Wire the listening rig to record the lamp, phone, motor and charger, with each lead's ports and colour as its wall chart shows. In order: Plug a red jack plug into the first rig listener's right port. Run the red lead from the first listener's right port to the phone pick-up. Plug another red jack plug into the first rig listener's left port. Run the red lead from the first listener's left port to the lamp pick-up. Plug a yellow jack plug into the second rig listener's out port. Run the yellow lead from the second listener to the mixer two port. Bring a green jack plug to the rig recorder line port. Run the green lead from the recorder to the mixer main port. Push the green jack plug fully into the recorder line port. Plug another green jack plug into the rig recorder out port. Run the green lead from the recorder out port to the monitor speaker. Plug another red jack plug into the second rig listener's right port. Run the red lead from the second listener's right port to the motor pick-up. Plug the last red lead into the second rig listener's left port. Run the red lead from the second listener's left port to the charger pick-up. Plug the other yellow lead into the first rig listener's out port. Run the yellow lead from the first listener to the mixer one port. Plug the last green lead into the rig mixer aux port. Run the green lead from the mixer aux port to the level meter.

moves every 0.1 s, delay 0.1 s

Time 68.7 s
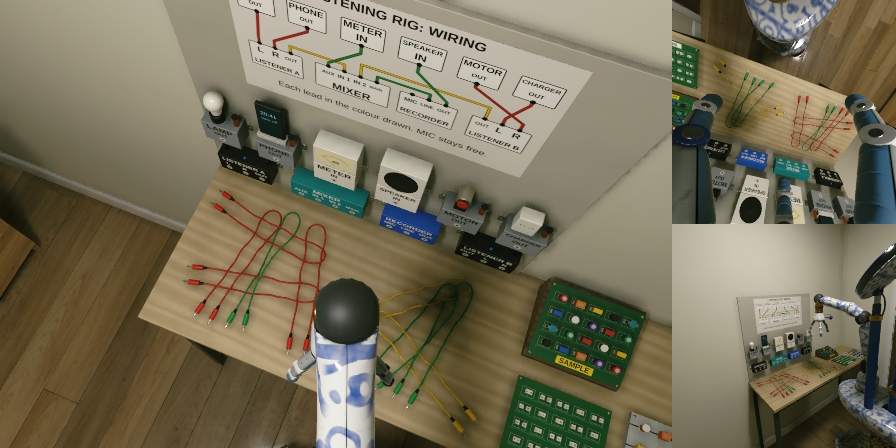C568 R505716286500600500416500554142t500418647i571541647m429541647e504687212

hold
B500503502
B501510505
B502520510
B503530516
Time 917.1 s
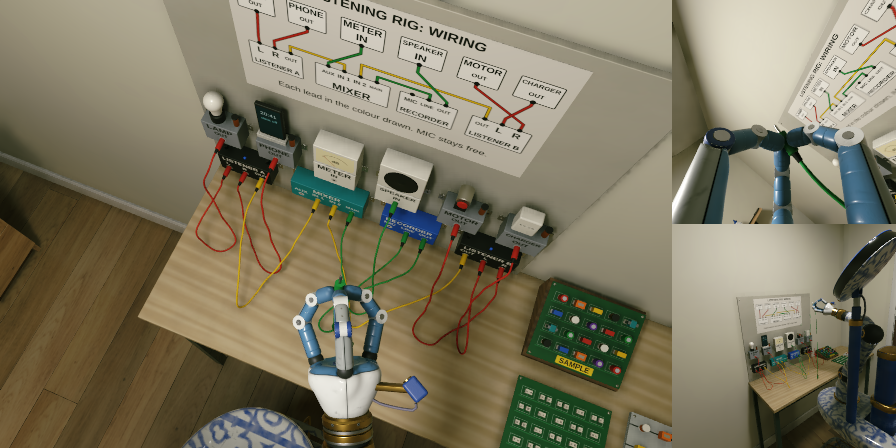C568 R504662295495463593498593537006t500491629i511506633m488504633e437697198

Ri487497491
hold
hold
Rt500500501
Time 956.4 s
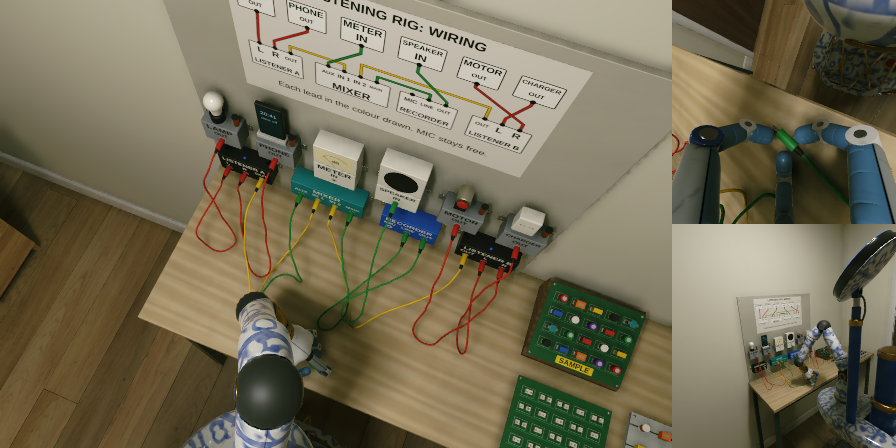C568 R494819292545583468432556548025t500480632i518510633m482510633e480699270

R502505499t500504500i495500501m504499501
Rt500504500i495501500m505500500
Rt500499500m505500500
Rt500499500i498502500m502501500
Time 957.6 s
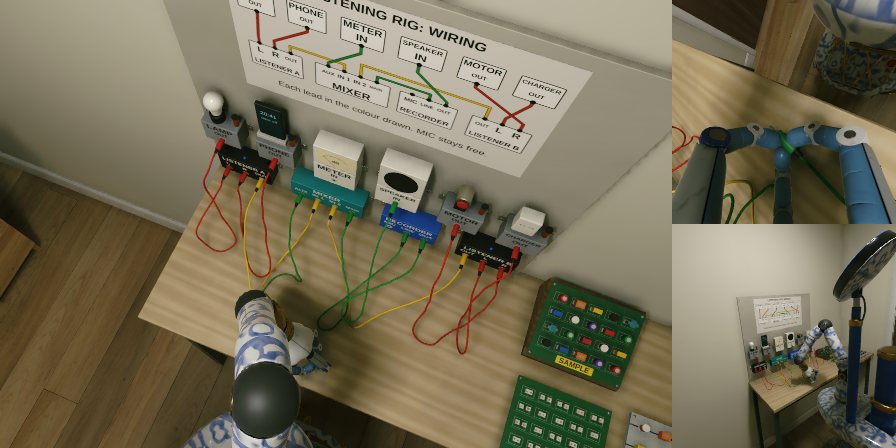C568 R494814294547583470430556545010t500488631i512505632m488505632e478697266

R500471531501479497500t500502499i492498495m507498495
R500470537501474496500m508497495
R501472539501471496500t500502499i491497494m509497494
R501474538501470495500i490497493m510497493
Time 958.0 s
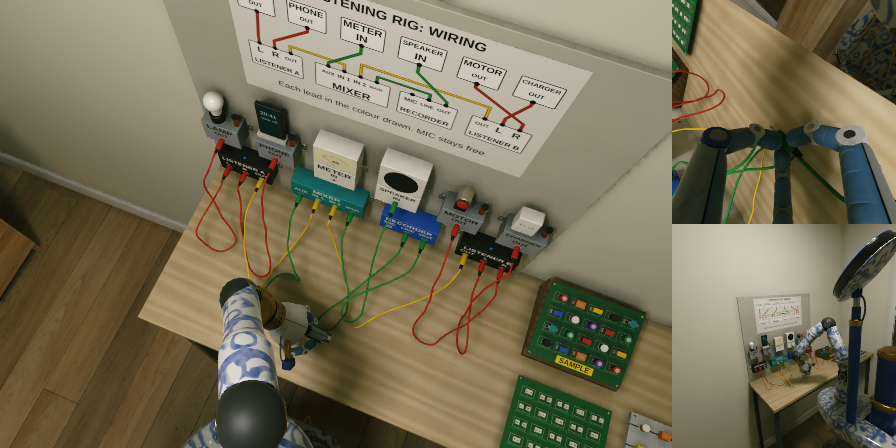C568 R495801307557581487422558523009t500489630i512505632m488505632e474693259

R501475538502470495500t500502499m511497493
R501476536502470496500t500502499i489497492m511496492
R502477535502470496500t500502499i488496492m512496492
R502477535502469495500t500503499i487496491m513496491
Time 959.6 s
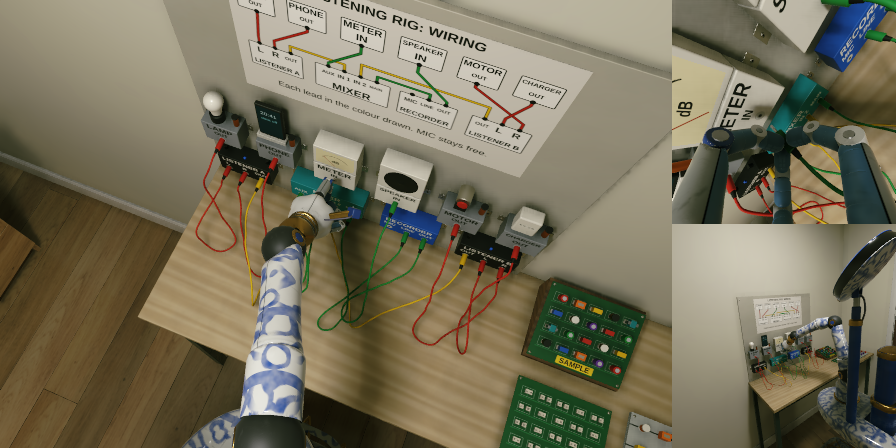C568 R500763371528570566474572436007t500491628i512504632m488505632e481692252

Ri484497488
Rm516496488
Rt500500502
hold
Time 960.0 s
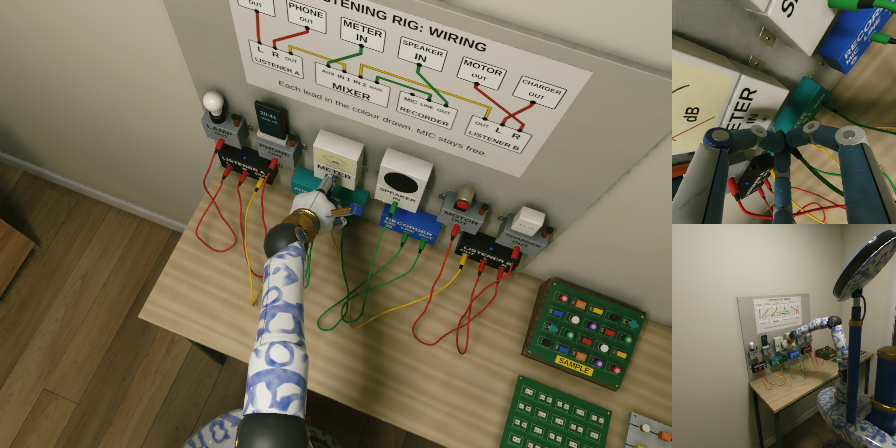C568 R501763371528569566474572436007t500491628i512505632m488505632e482692253

hold
hold
R501500502501500500500t500499502m515497488
R501500505502500500500i485498489
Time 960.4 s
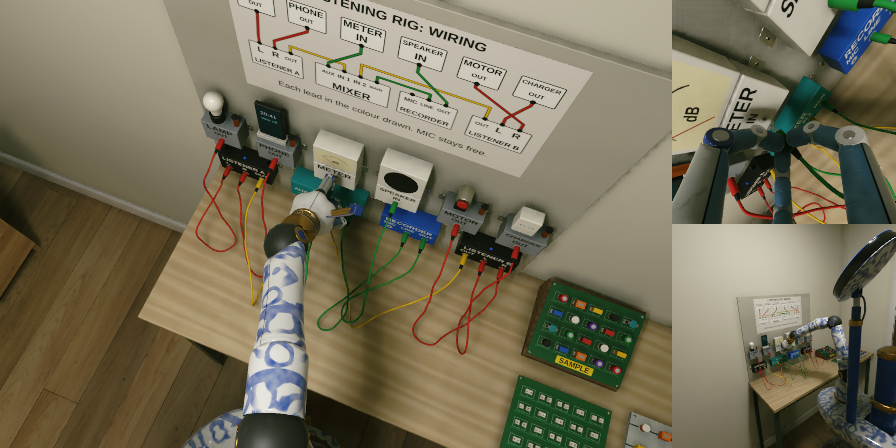C568 R501763371528569567474572436007t500491628i512505632m488505632e482692253

R501501506502500499500m515497489
R501501505502501499500t500498503
hold
R501500500501500500500
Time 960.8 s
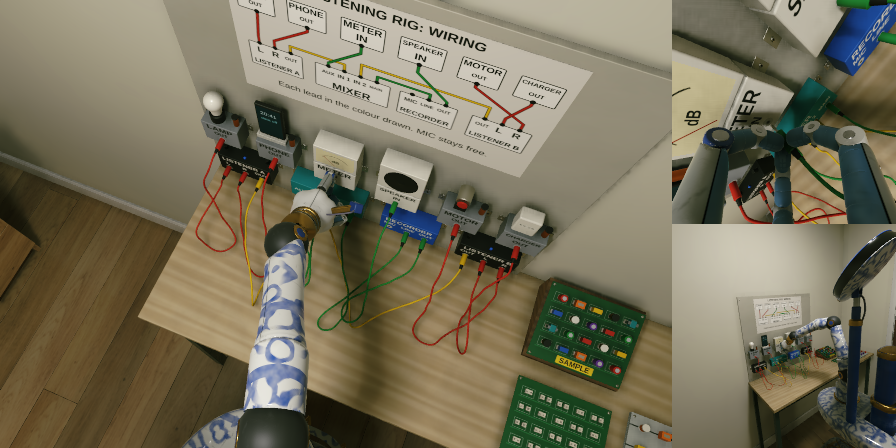C568 R501763373529567568474574438007t500491629i512505632m488505632e482692254

hold
hold
hold
R500499500
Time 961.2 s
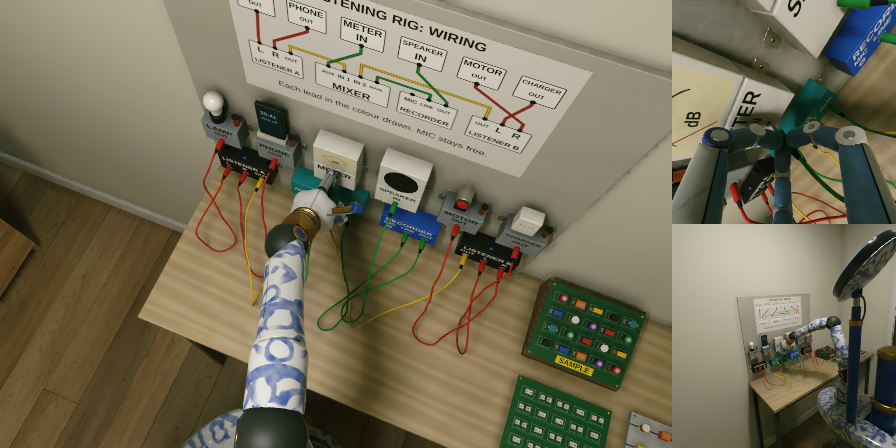C568 R501763374529567569474575439008t500489631i512505632m488505632e482692254

R500498501
R500497501
R501498501m515498489
R501500501
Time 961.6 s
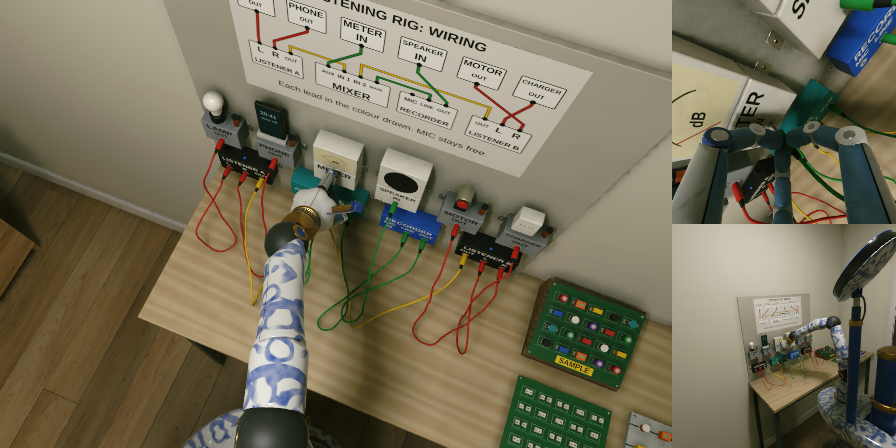C568 R501762374529567569474575439008t500489631i512505632m488505632e482692254

hold
R500500500
hold
hold
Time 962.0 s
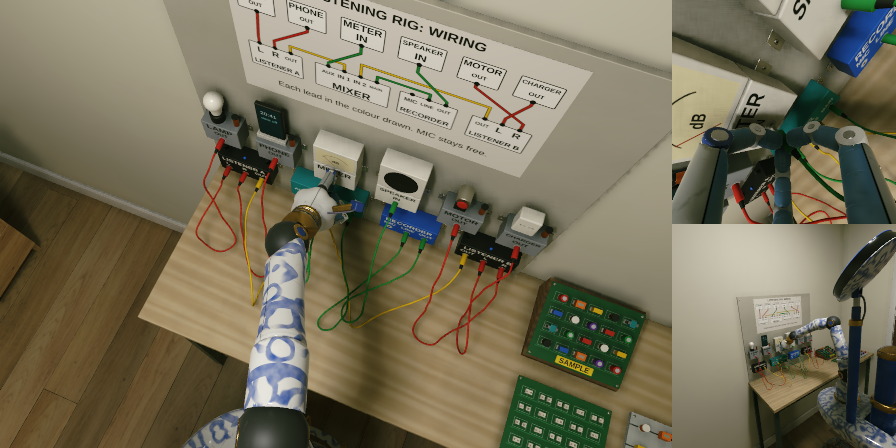C568 R501763374529567569474575439008t500489631i512505632m488505632e482693254

hold
R500500501
R501500502
R501500503
R501499503
hold
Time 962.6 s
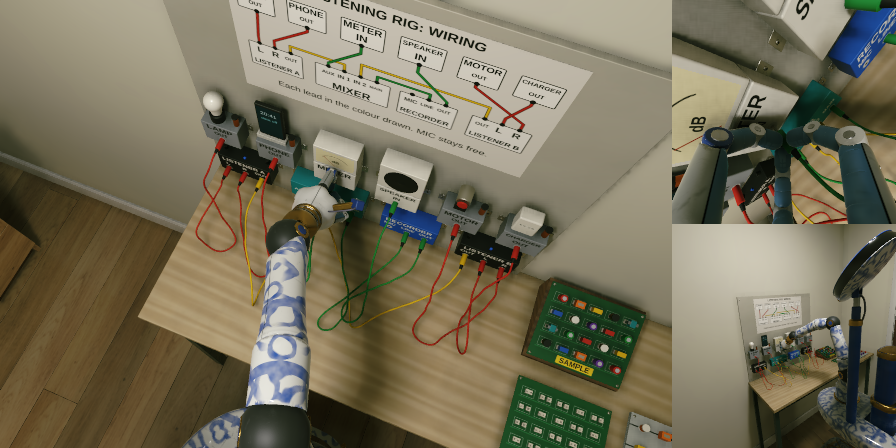C568 R502763375529567569474575439008t500489631i512505632m488505632e482693255

hold
hold
hold
hold
R501499500505499498500
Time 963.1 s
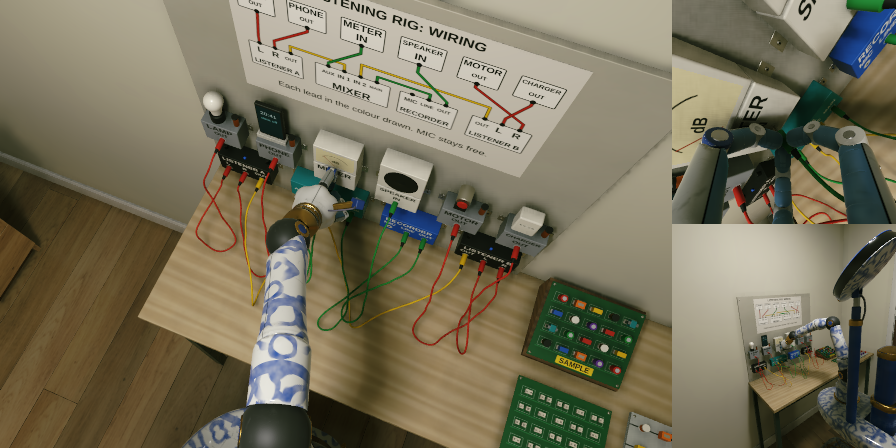C568 R502763375529567569474575439008t500489631i512505632m488505632e483693255

R501498500509498496500
R500499500511498495500t500504496i489495492m511494492
R500500499511499495500
R500501499511500495500m511495492
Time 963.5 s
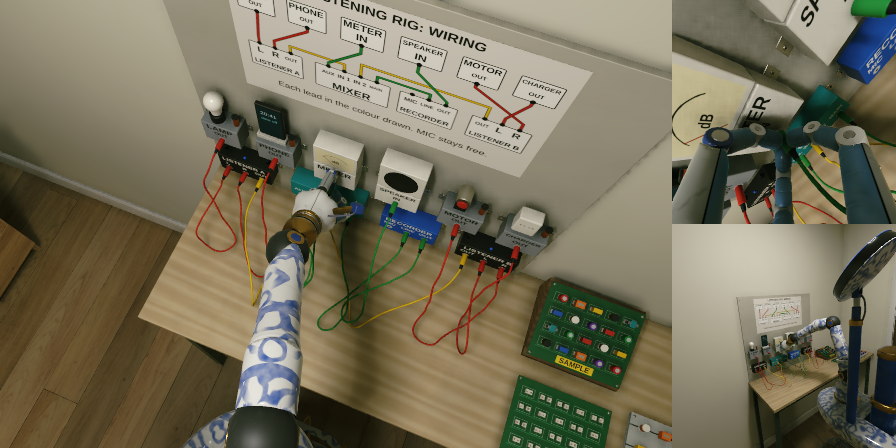C568 R502762376531557576480582447008t500490631i512505631m489506631e478692254

R500501499512500495500
R499499501510499497500i488496492
R499498503506500499500t500502499
R500498503502500499500
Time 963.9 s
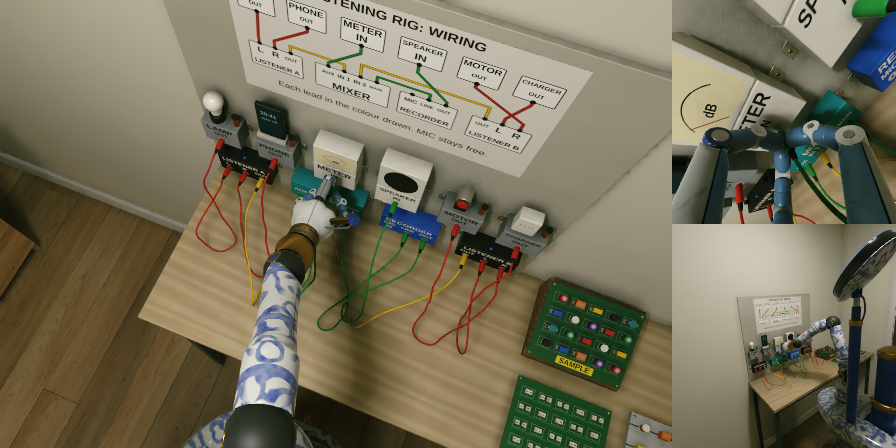C568 R502762375533542584486591460007t500491629i512504631m488505631e478692254

R501498503m512496492
R501499503500500500500t500501500
R501502503
hold
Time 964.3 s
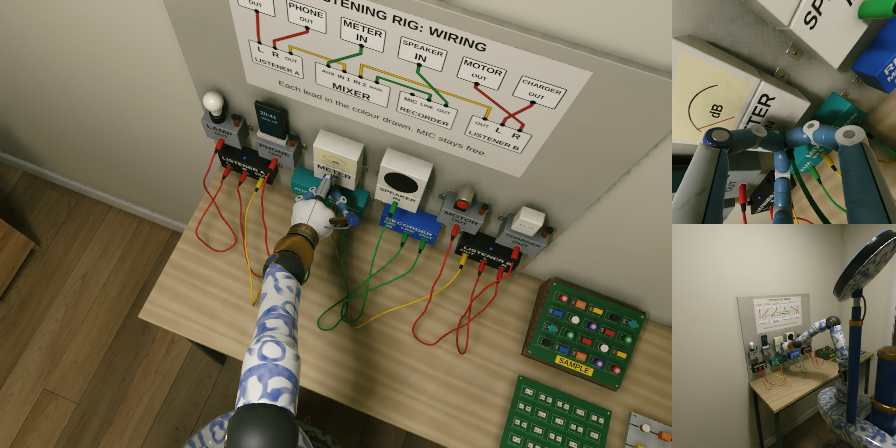C568 R502761376534540585486591462007t500491629i512504631m488505631e479692254

R502501503
hold
hold
R501500503i487497491
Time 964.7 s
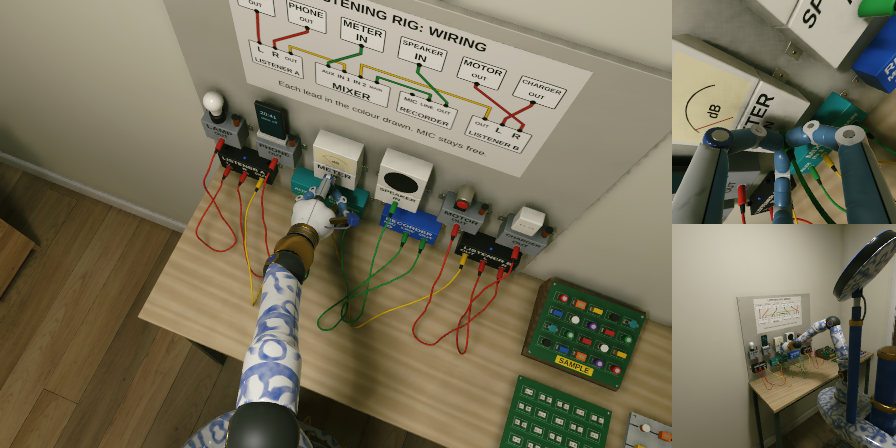C568 R502762376534540585486591462007t500491629i512504631m488505631e479692255

Rm512497492
hold
Rt500501500
Rm513497492
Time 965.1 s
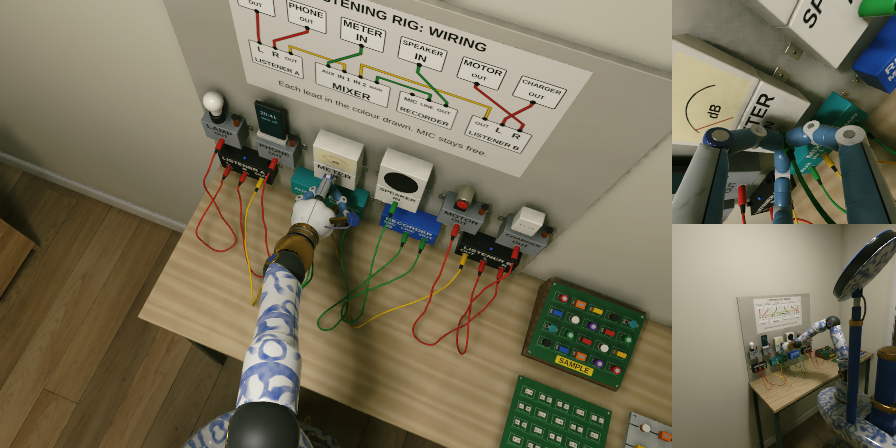C568 R502762376534540585486591462007t500491629i512504631m488505631e479692255

hold
hold
hold
R500501500504501499500
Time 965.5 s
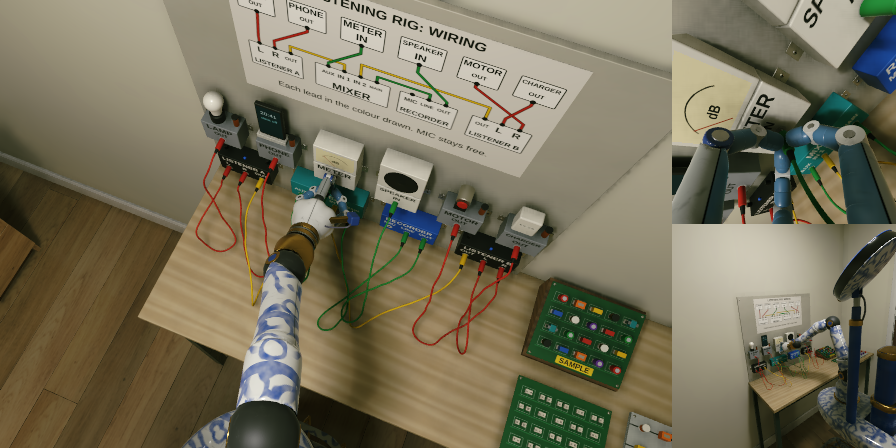C568 R502762377534540585486591462007t500491629i512504631m488505631e479692255

R500503500508501498500
R500503501t500501500
R500502502
hold
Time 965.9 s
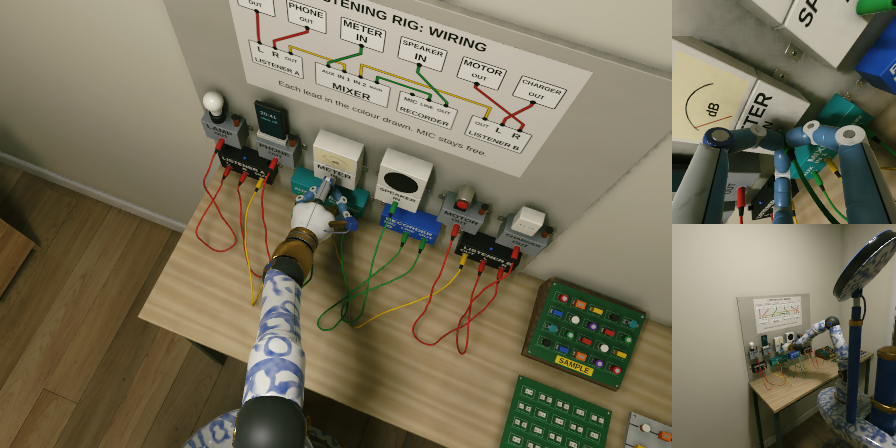C568 R502762377535534587487594469007t500490630i512504631m489505631e481693256

R500499503500500500500
R500498502
R501498501m513498492
R502499501
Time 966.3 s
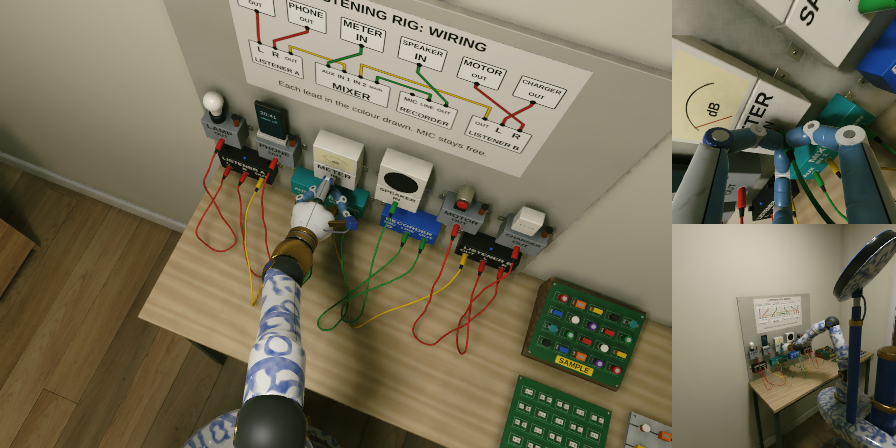C568 R502762377535533587487594469007t500490630i512504631m489505631e481693256

R502500501
Ri486497491
R500500502
hold
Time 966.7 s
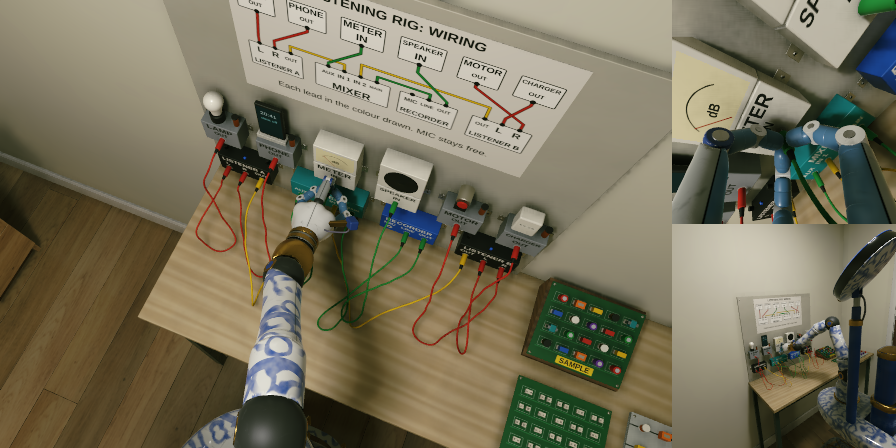C568 R503762377535533587487594469007t500490630i512504631m489505631e481693256

R501500502
hold
hold
R501500501503501498500t500501500i493498496m507499496
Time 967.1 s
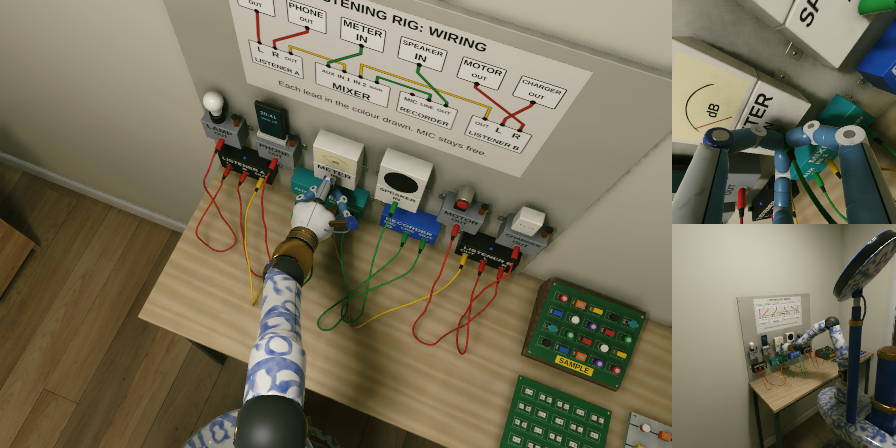C568 R503762377535533587487594469007t500490630i512504631m489505631e481693256

R500501500507502497500t500500501i499500500m501500500
R500501500508501497500t500499500i501500500m499500500
R500500500508500497500t500498500i501501500m498501500
R500500500509500497500t500497500i502502500
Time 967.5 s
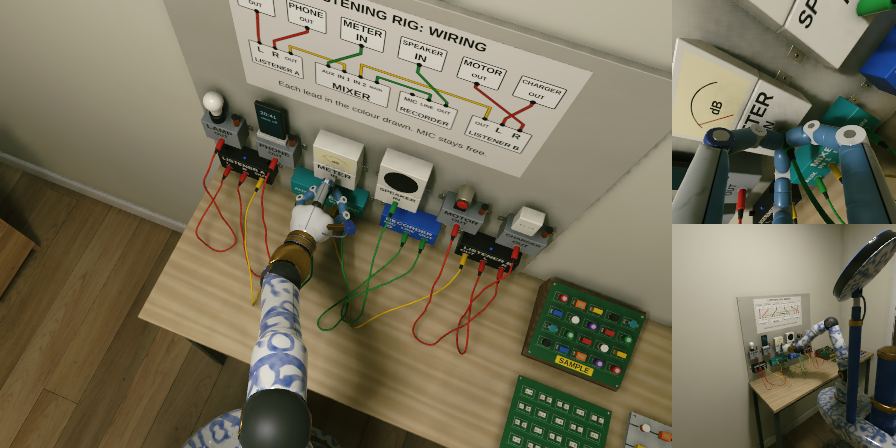C568 R502762377537525589490597477008t500490631i513504631m488505631e483694258

R500501500508500497500t500497500i502502500m498502500
R500501499507500497500
R500502498507500497500t500497500
R500502498505500498500t500497501i500501501m500501501
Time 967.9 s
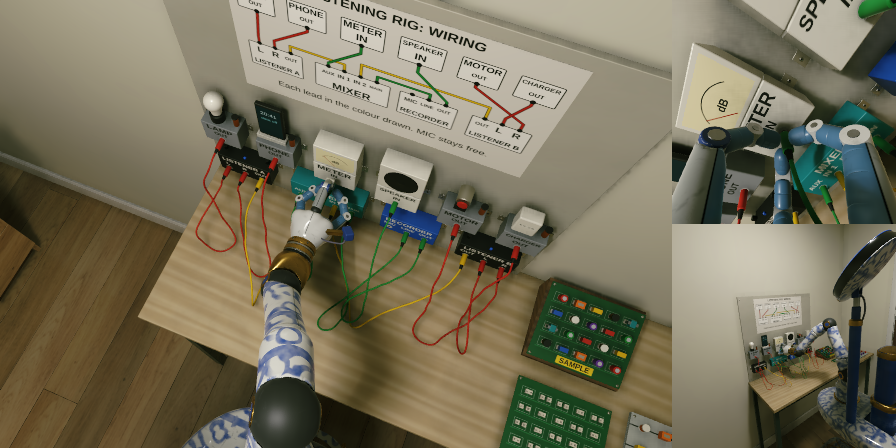C568 R502762377538513591495599488014t500487631i515506631m486507631e486697262

R500501499503500499500t500497501i500502501m500501501
R500500499t500498501m500501501
hold
Rt500499501
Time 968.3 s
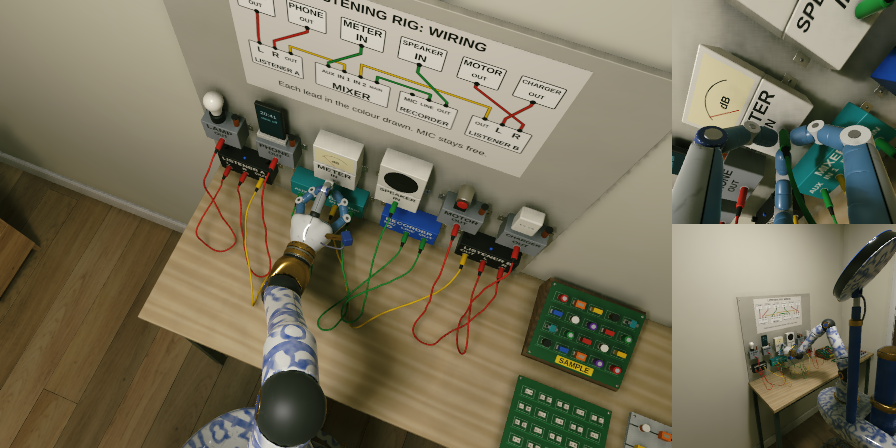C568 R502762376538507592497600493017t500484632i515508632m485508632e487698264

hold
hold
Rm499501500
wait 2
R500501501
R500501502t500503500i498499500m502499500
R500501502t500505500i496498500m504498500
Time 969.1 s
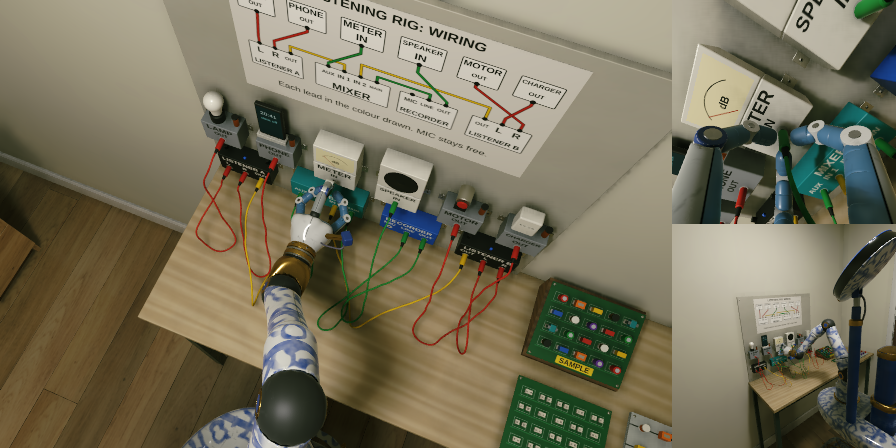C568 R502763376538507592497600493019t500483633i515508632m485509632e487698264

Rt500505500
Rt500504500i496498500m504498500
Rt500499500i497498500m504498500
Rt500505496i493496495m507496495
Rt500511492i486492488m514492488
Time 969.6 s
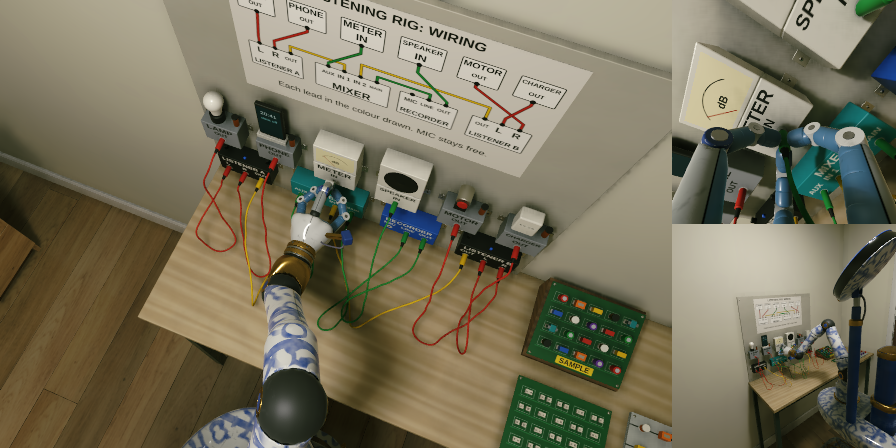C568 R502763377538507592497600493009t500487633i511506633m489506633e488698265

Rt500515488i481490482m518490483
R500500500t500513491i484491486m515491487
R501500503t500513490i484491485m516491486
R503500507t500515489i482489483m517490484
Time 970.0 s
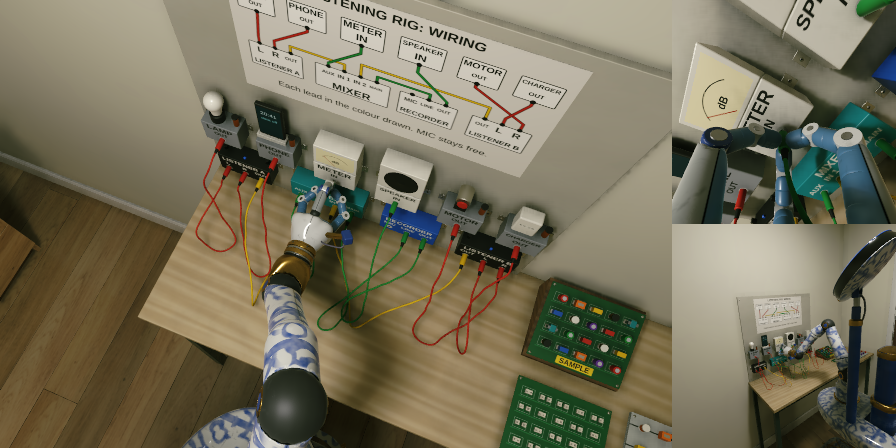C568 R502763377538507592497600494007t500488632i509505631m490506631e488698265

R504501510t500516488i481488482m519489482
R505501511i481488482
R505501510
Ri480488481
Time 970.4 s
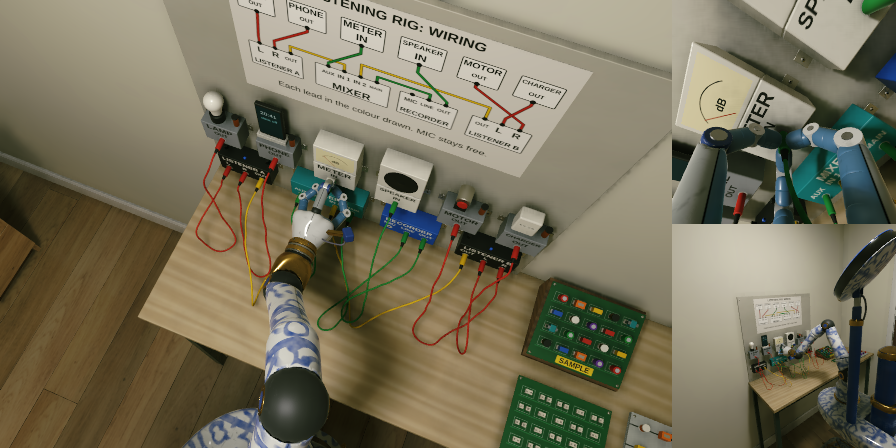C568 R503763379538507592497600494007t500488631i509506631m490506631e488699266

R501501502
R499501499
R499501498m520489482
hold
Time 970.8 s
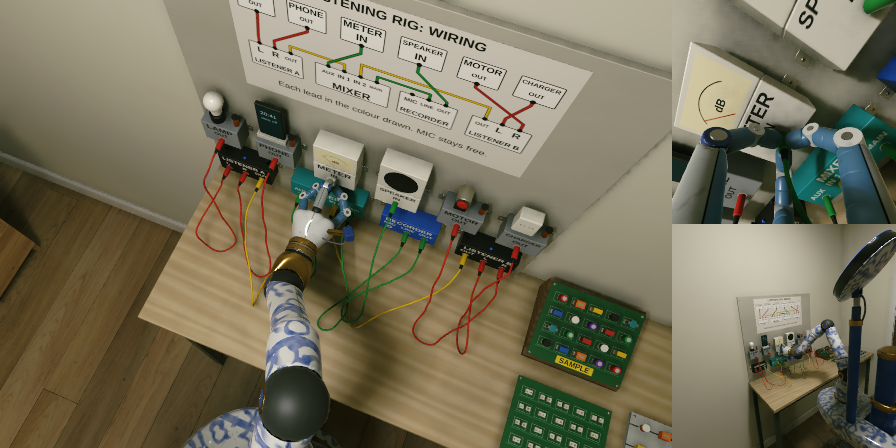C568 R503763379538507592497600494006t500488631i509505631m490505631e488699266

hold
Rt500511492i486492488m514492488
Rt500503498i495497497m505497497
Rt500499500i501500500m499500500
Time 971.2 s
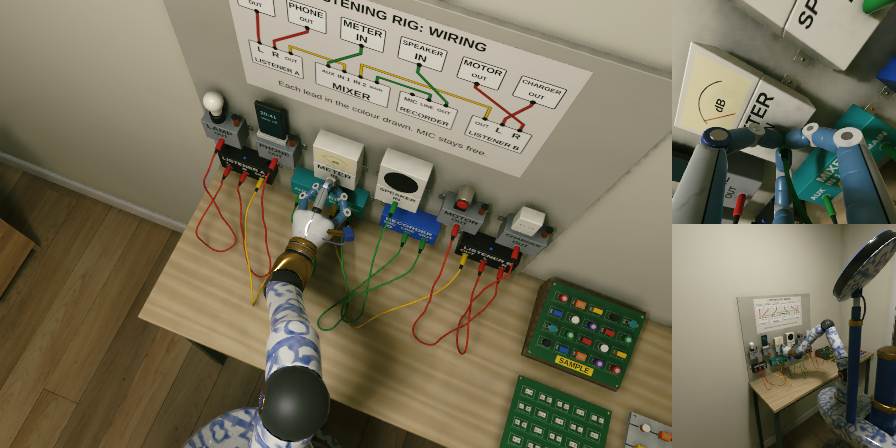C568 R503763379538507592497600494006t500488632i509505631m490505631e488699266

Rt500499500i501501500m499501500
Rt500498500i502502500m498502500
Rt500498500
Rt500496499i504503500m496503500
Rt500496500
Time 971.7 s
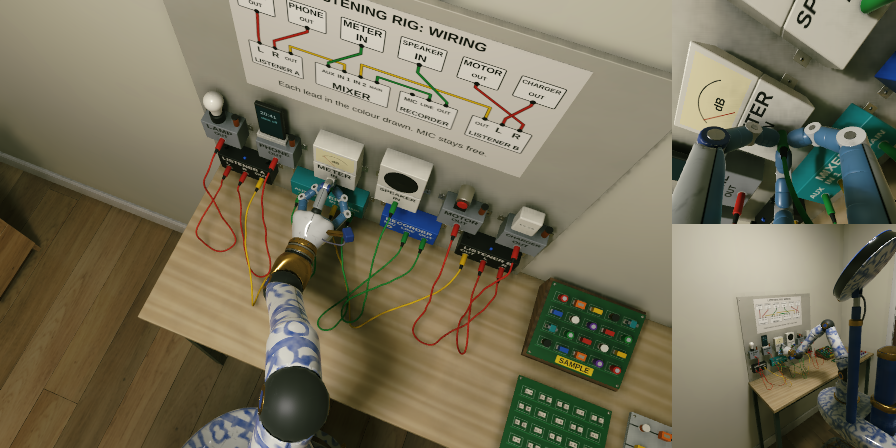C568 R503763378538507592497600493012t500485632i512507632m488507631e488699265

Ri503502501m497502501
Ri502501501
hold
hold
R498500495i501500500m499501500
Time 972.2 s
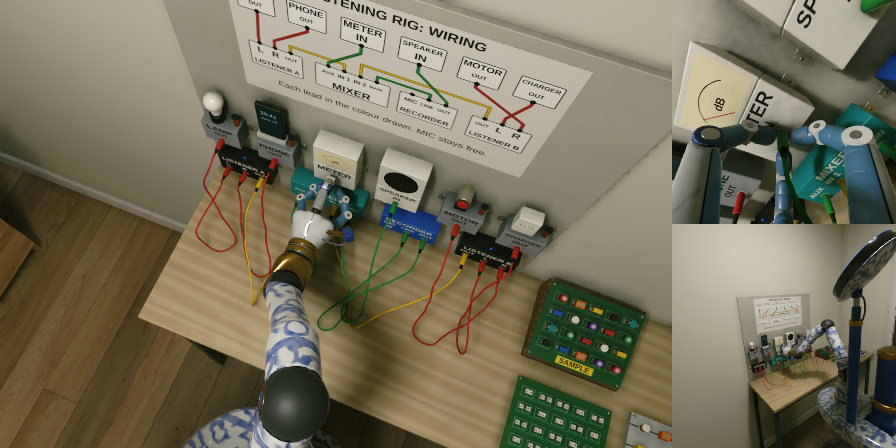C568 R503763378538507592497600493020t500481632i515509632m485509632e488699265

R496499489t500499500i502501500m498501500
R494496484
R492493481t500497500i503502500m498501500
R491491478t500496500i503502500m497502500
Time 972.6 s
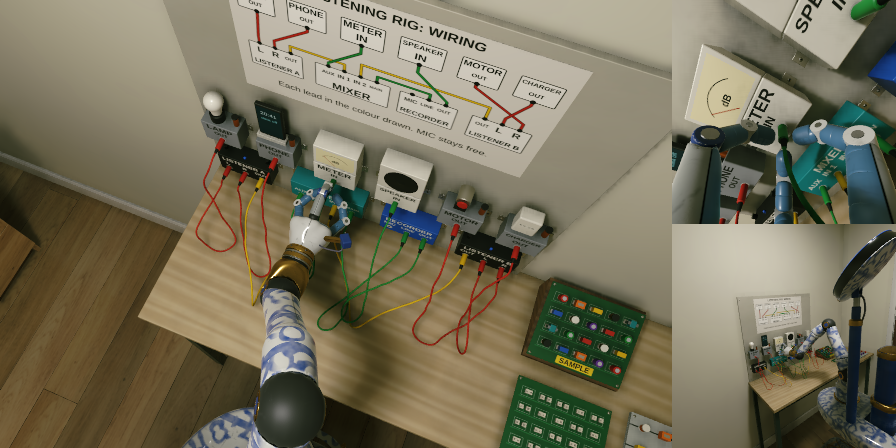C568 R501762374538507592497600493023t500481632i517510632m483510632e486697262

R490489475499500500500t500497500
R488486471496500501500t500494500i506503500m494504500
R486483467492500503500
R485481465490500504500
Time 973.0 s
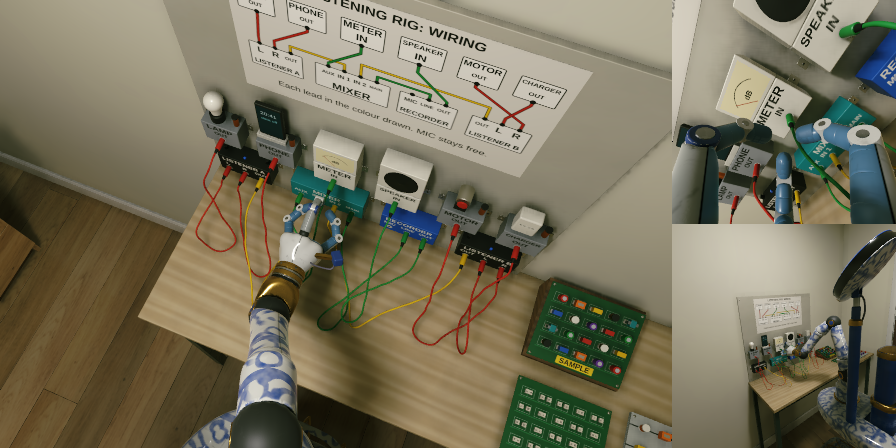C568 R497757363538510592496600491031t500476632i520512632m480512632e478691251

R485479464489500504500
R487480468490500503500
R489482474492501503500
R492484479493501503500e473506463
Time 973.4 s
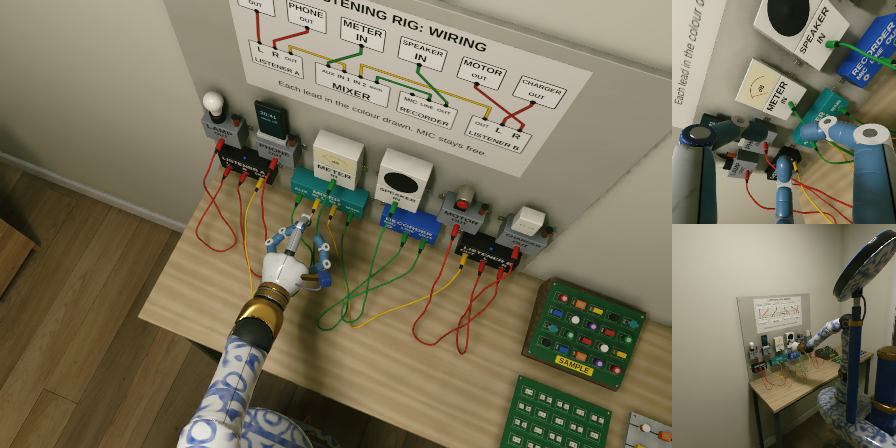C568 R490749348537524590491597477040t500472632i524514632m476514632e457687226

R494486482494500502500e480507470
R496492489e487505483
Re495502495
hold
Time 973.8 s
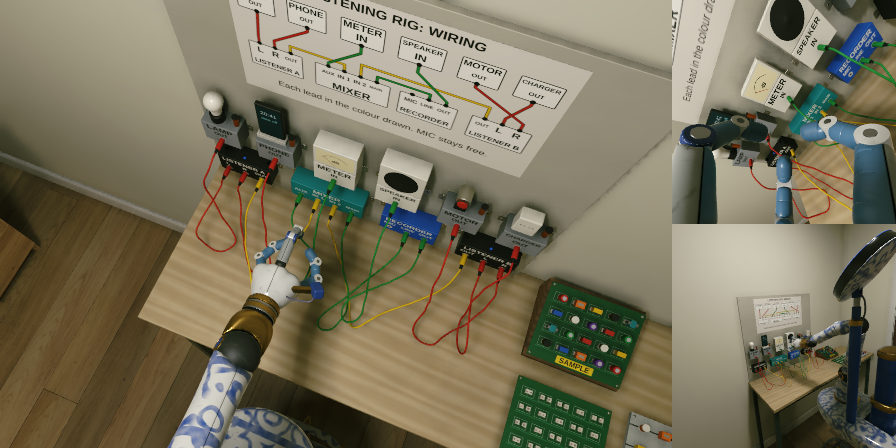C568 R487744340536532588488595470040t500472632i524514632m476514632e448689213

hold
hold
hold
hold
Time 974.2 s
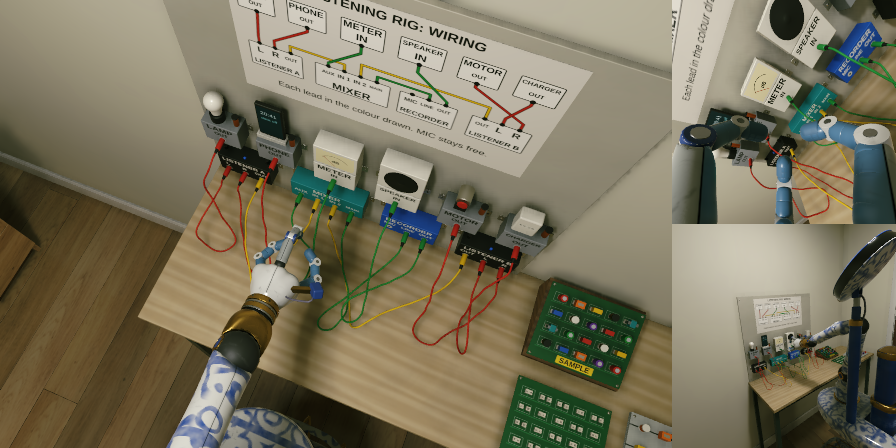C568 R487744340536532587488595470040t500472632i524514632m476514632e447689213

hold
hold
hold
hold
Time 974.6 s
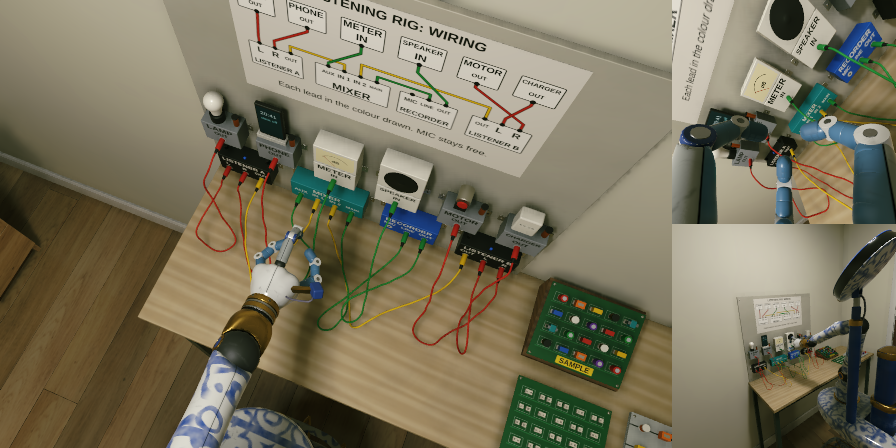C568 R487744340536532587488595470040t500472632i524514632m476514632e447689213

done
